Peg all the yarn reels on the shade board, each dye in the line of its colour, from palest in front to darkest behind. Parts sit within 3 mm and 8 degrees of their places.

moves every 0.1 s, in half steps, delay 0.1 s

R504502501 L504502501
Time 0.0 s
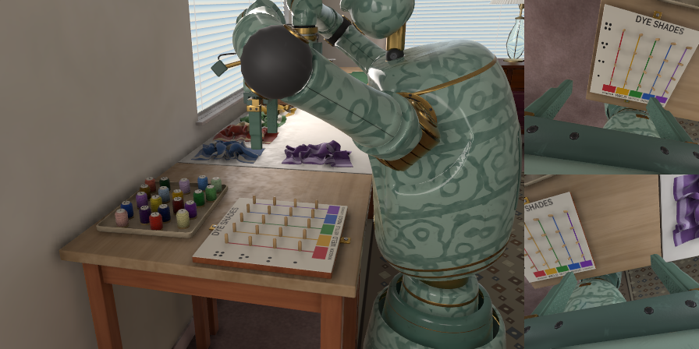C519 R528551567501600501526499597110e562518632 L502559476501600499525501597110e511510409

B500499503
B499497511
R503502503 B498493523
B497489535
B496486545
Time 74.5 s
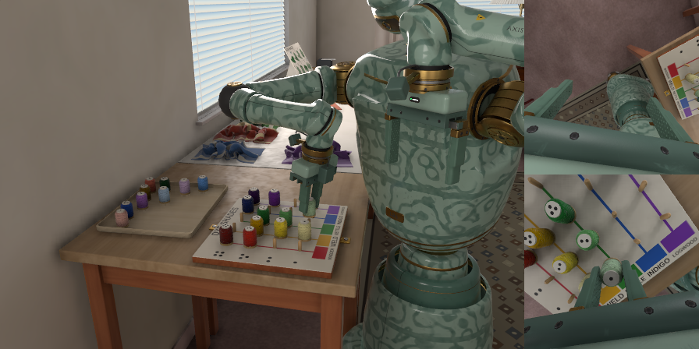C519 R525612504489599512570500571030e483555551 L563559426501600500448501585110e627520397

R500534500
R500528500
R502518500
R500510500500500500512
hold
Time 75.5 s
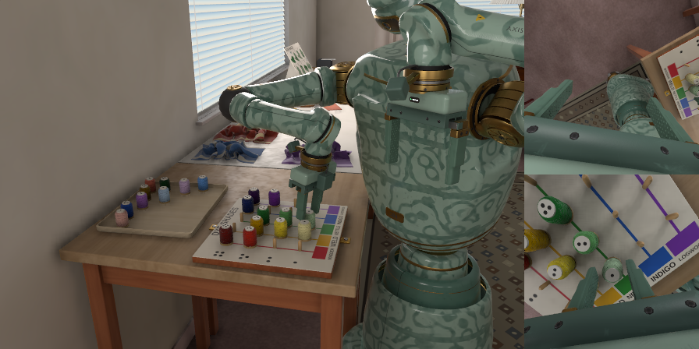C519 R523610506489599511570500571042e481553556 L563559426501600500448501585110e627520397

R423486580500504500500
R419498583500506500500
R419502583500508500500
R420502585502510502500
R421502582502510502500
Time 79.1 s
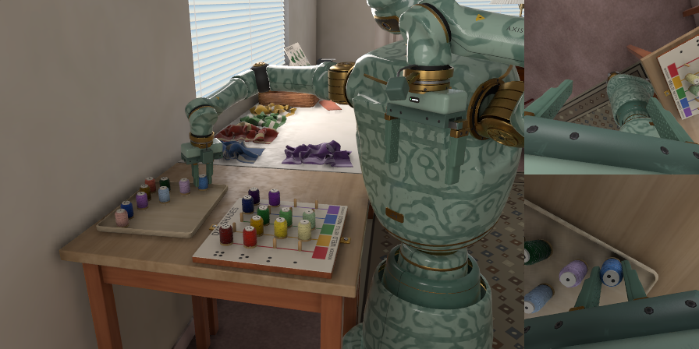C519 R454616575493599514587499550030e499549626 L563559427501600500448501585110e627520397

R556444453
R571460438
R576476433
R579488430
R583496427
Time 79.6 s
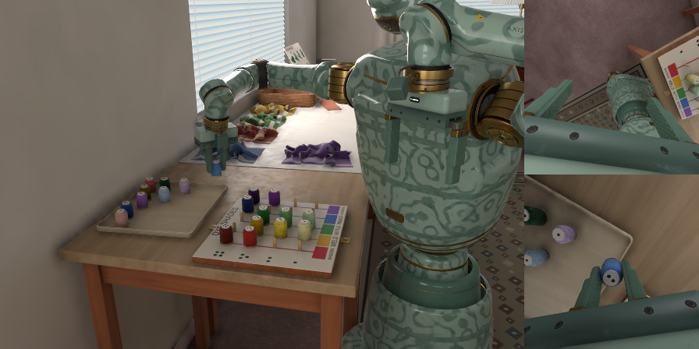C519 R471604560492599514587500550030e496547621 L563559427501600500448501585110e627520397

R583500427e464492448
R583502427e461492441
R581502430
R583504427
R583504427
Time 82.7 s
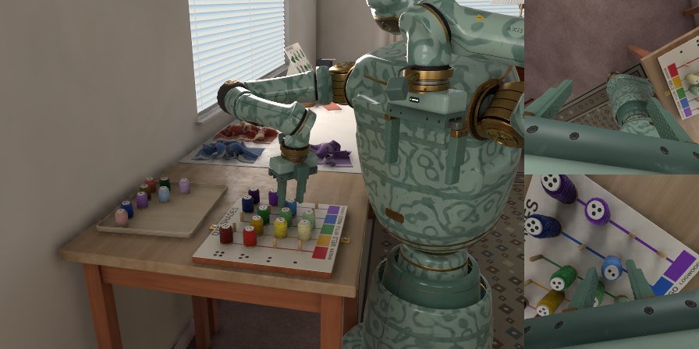C519 R513608522492599514586500550042e479552576 L563559426501600500448501585110e627521397

R414474537502500502500
R400492542
R397502542505500503500
R395502543505500503500
R393502545505500505500
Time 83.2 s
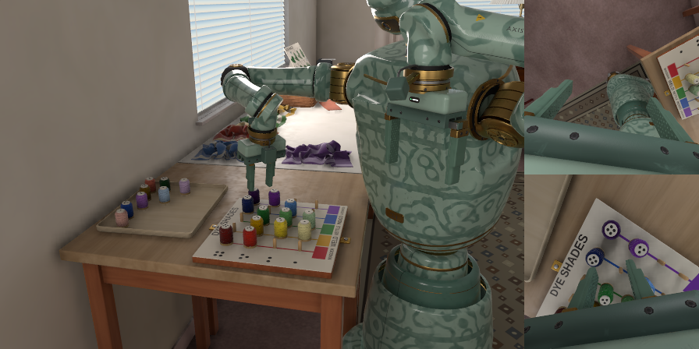C519 R488605532492598516587499550042e482545594 L563559427501600500448501585110e627521397

R395502545505500505500
R393502543507500505500
R393502543507500505500
R395502543505498505500
R393502543505498505500
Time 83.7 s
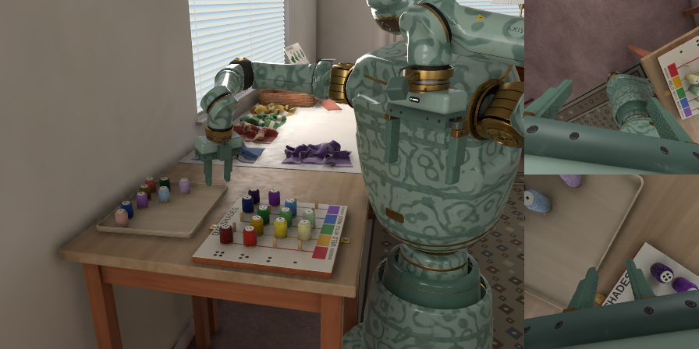C519 R464605542489597521587499550042e484543601 L563559426501600500448501585110e627521397

R393502543505500505500
R395502543505500505500
R395502543505500505500
R399506542505500505500
R429524530505500503500
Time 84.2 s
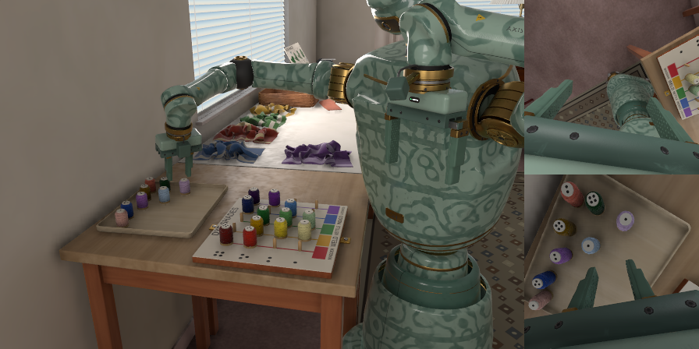C519 R436605553487596525586499550042e483543598 L563559427501600500448501585110e627521397

R460540515505498503500
R484534503503498503500
hold
hold
R502502500
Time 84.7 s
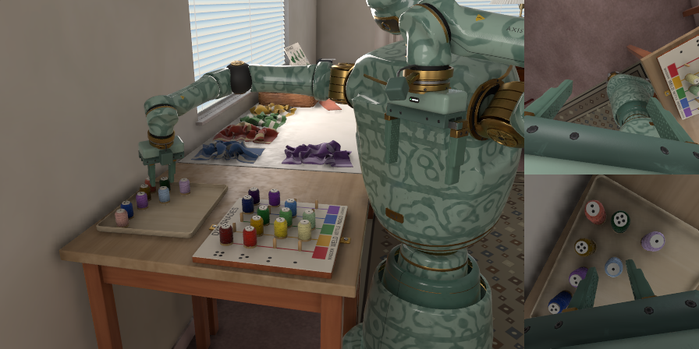C519 R428610556485595527586499551042e482545595 L563559427501600500448501585110e627521397

R502506500
R502526502
R502546502
R500550502
R500540500
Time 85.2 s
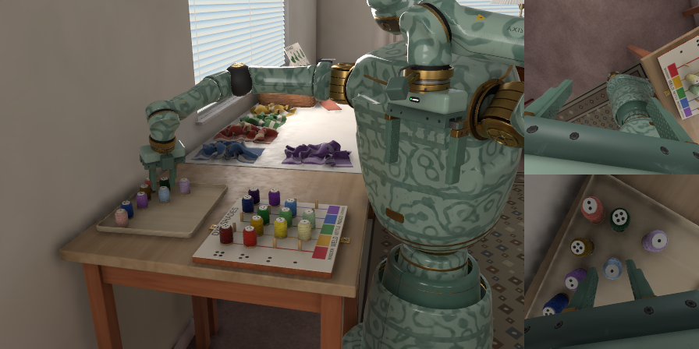C519 R428617556485595527586499551042e482549595 L563559427501600500448501585110e627521397

R502522500
hold
R500502500
R500502500500500500483
hold
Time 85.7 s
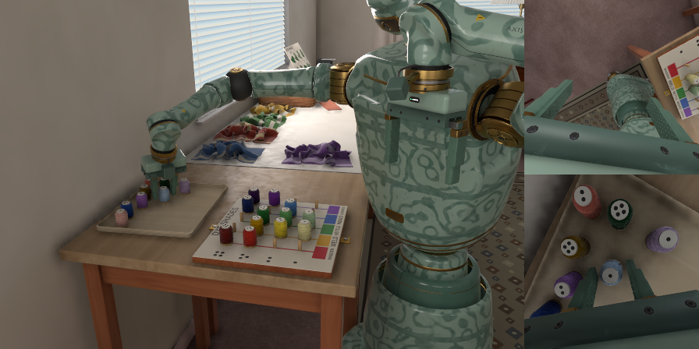C519 R428620556485595527586499551037e482550594 L563559427501600500448501585110e627521397

hold
hold
R502496500
R504470499500500500495
R514444497
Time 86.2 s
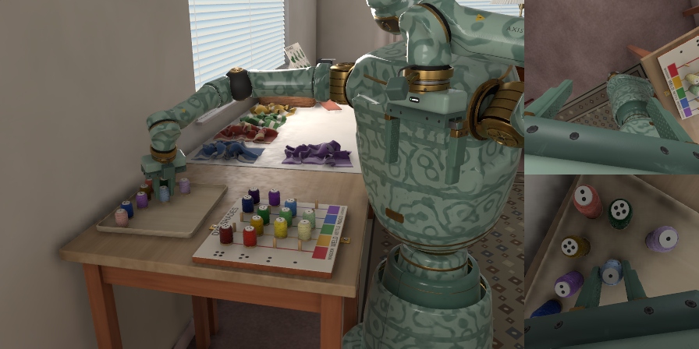C519 R429618556485595527586499551030e482549595 L563559427501600500448501585110e627521397

R542434485
R570444475
R589460467500504500500
R598476463500506498500
R602488462502508498500
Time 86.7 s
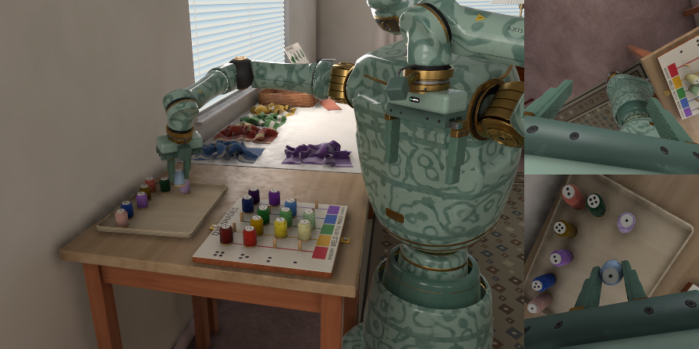C519 R449604548485595527587500549030e484542600 L563559427501600500448501585110e627521397

R606496461502508498500
R604500459500510500500
R606502459500510500500e492508481
R604504459500510498500e490510471
R606504459500508498500
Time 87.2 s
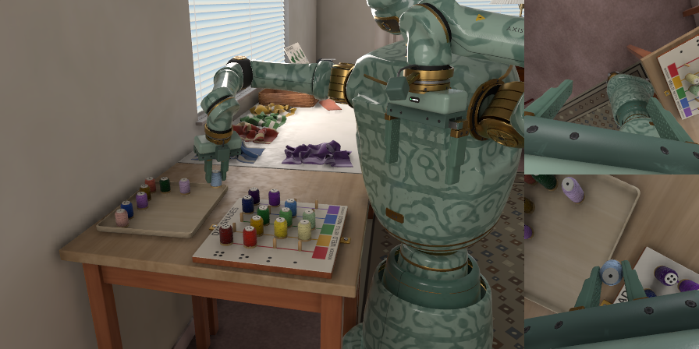C519 R473604539487595528591500542030e483543595 L563559427501600500448501585110e627521397

R606502459500508498500
R606504461500510498500
R604504459500510498500
R604504459500510498500
R608504459500510498500
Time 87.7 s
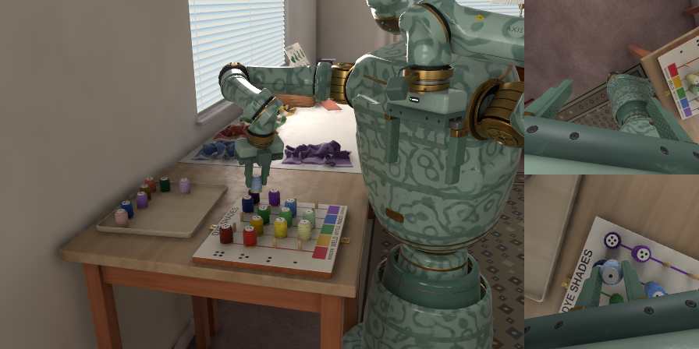C519 R499604529489595529594500535030e480546580 L563559427501600500448501585110e627520397

R606504459500510498500
R604506459500508498500
R602510462500508498500e510540404
R586518470500508498500
R564524476500506498500
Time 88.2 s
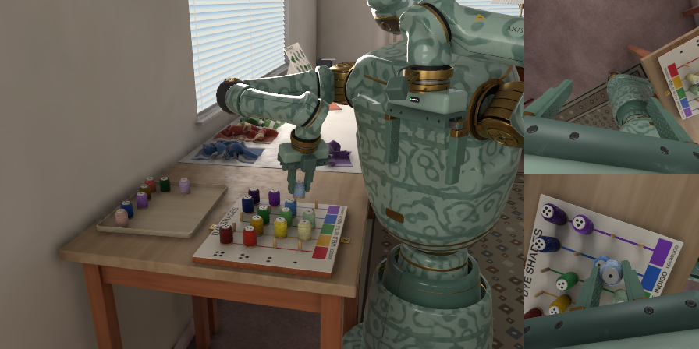C519 R525605520491595529596500528030e481555557 L563559426501600500448501585110e627520397

R534518487
hold
hold
hold
R502514498
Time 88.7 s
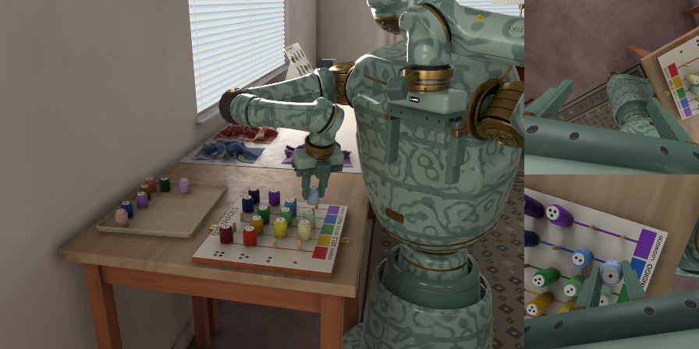C519 R529607518492595529596500527030e483558553 L563559427501600500448501585110e627520397

R502526498
R500536498
R500538500
R500532500
R500526500
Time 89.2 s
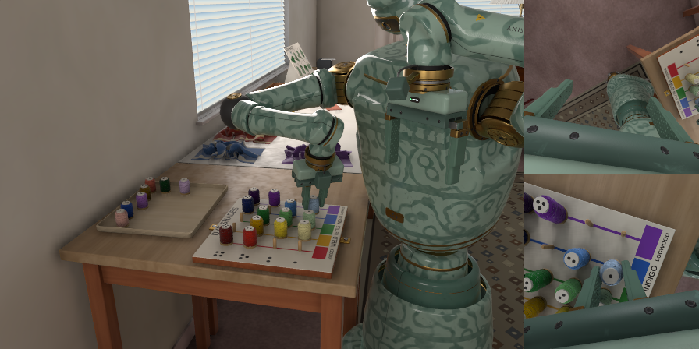C519 R529615518492595529596500527030e483562553 L563559427501600500448501585110e627520397

R500518500
R500510500500500500512
hold
hold
R502502502
R502498502
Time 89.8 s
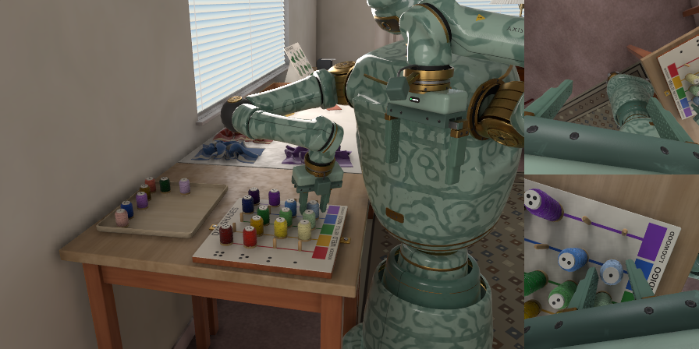C519 R529617518492595529596500527042e483563554 L563559426501600500448501585110e627520397

R500470502
R497442503
R472440512
R444454524
R417476532498494500500e483458585
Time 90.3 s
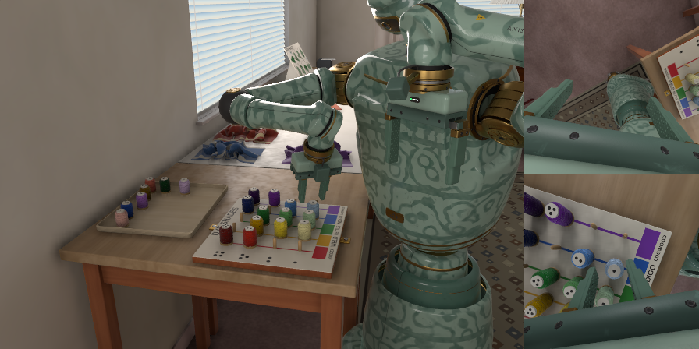C519 R525607519492595529596500527042e481554559 L563559426501600500448501585110e627520397

R406492536498488500500
R400500540498484500500
R398502540498480500500
R400502540496478501500
R398502538496478499500
